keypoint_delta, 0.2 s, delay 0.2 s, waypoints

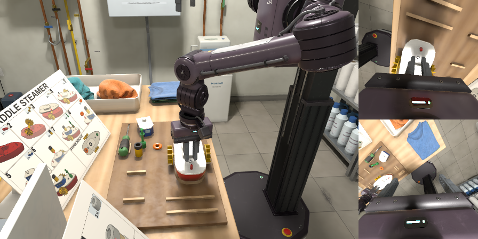R 26 178 1105, 0 100 0, 47 0 88, 110. L 34 523 621, 0 100 0, -97 0 -25, 16. Base. Camera 615, 0 53 85, 100 0 0

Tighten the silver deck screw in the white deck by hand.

R500500499501501501500499502 L500498501522500473480501522 B500500500
